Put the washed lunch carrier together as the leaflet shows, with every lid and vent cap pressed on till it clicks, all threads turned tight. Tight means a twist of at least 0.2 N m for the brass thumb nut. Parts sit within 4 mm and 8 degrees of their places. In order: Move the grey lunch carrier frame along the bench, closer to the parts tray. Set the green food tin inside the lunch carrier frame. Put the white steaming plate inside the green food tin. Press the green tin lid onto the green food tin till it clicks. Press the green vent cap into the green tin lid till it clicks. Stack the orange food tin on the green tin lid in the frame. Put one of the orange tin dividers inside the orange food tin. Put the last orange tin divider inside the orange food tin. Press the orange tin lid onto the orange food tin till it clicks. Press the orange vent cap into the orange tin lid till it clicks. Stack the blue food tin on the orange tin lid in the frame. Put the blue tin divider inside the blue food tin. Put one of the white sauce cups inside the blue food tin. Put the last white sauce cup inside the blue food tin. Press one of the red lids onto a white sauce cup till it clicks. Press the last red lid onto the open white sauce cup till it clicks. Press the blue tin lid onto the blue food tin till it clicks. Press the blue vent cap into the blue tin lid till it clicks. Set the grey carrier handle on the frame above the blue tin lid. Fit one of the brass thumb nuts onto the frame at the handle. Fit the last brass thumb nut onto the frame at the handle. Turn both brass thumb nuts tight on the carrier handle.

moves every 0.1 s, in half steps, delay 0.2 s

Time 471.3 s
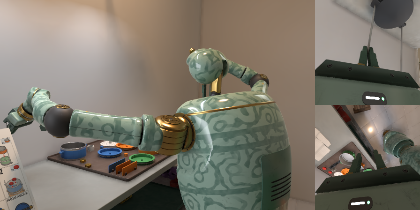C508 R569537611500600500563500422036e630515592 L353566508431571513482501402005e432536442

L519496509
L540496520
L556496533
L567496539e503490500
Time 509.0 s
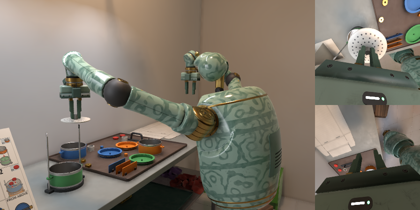C508 R550537663500600500583500444036e614516662 L420548515500600501589500546014e470518468

hold
hold
hold
hold
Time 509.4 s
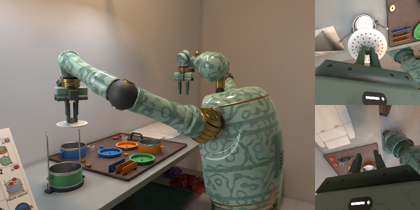C508 R542537658500600500586500449036e606516661 L422548500500600501586500552014e475518457

hold
hold
hold
L475504503500504500500
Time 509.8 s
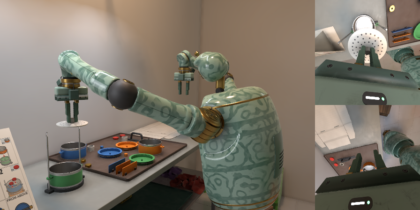C508 R542537658500600500586500449036e606516661 L421548501500600500586500552014e474518457

L454518508500506500500
L460554507500504500500
L476588505
L489606500
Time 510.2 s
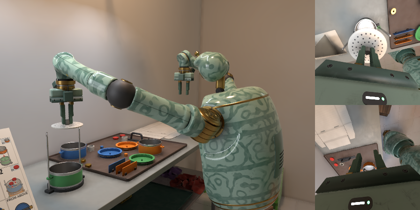C508 R542537658500600500586500449036e606516661 L415551502500600500587499549014e473518462

L497608499
L502604499
L502594499
L502570499
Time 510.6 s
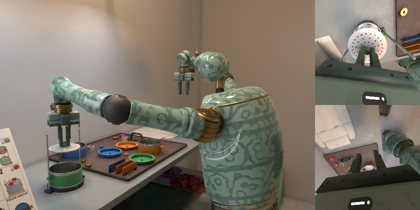C508 R542537658500600500586500449036e606516661 L413575502500600500587500549014e470530459

L502542499
L502516499
hold
hold
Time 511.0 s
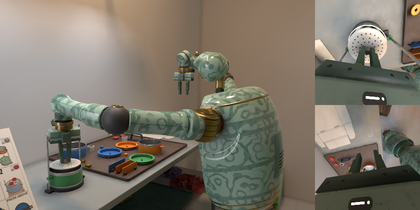C508 R542537658500600500586500449036e606516661 L413589502500600500587500549014e469538456

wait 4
L500516500
L501534502499502498500
L500540500
L500538500
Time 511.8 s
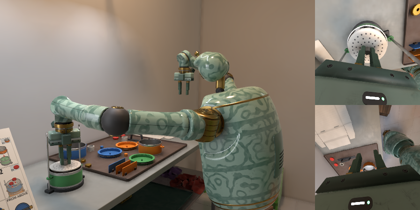C508 R542537658500600500586500449036e606516661 L413591503500600500587499549014e469539456

L502536499
L502534499
L500526500
L500518500
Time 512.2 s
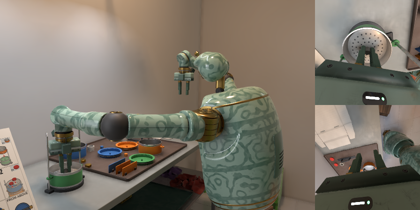C508 R542537658500600500586500449036e606516661 L413600503501600500587499549014e468543457

L502508499
hold
hold
L502502499500500500516
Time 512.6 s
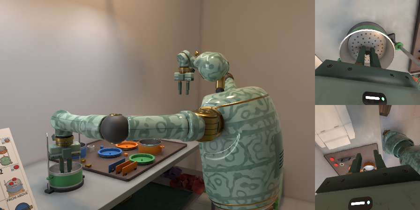C508 R542537658500600500586500449036e606516661 L413603503501600500587499549014e468544457

hold
hold
L500498500
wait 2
L500474500
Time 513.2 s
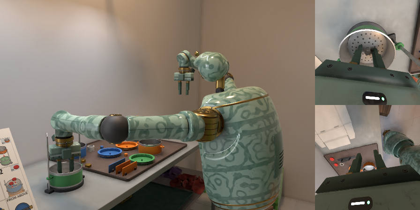C508 R542537658500600500586500449036e606516661 L413604503501600500587499549030e468545457

L500446500
L502418499
L507400495
L528402483
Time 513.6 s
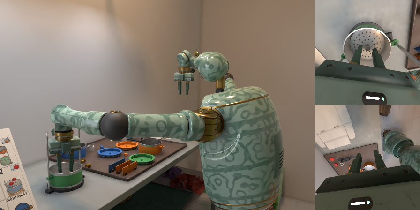C508 R542537658500600500586500449036e606516661 L413596503501600500587499549030e468542457

L554420472
L580450479500508500500
L594478497500518500500
L589504534499530498500
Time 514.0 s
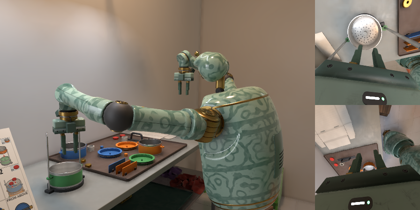C508 R542537658500600500586500449036e606516661 L421577499500600500588500548030e472534451

L577518568499542498500
L572526588499546498500
L570526588501544497500
L569526587501546497500
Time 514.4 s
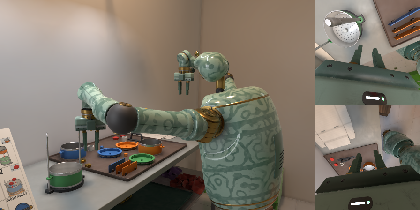C508 R542537658500600500586500449036e606516661 L439578508499600499597501524030e475534446

L569528587502546499500
L568528589502544499500
L570526590501546497500
L570526588502546499500
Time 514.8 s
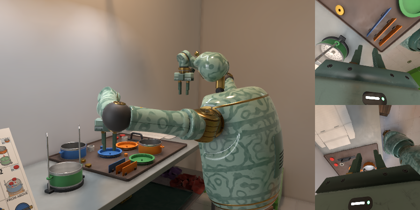C508 R542537658500600500586500449036e606516661 L453584527499600499600500490030e470535455

L570528588502546499500
L569526587502544499500
L570526588502546499500
L568528589502546499500
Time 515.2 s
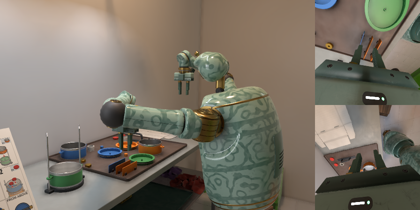C508 R542537658500600500586500449036e606516661 L468589547500600499590500457030e465536472

L566530584502544499500
L547538559502530499500
L525542531502516499500
L511528511
